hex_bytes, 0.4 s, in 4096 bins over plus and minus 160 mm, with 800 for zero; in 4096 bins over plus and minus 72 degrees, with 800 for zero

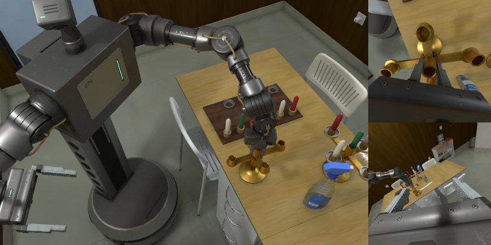R -298 616 283, 95 30 3, -2 16 -99, 110. L 225 1027 658, 0 100 0, 100 0 -9, 31. Camera 1195, -5 78 62, 100 6 0

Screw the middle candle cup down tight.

8008008008008008000008028048038047FFCF9FFF
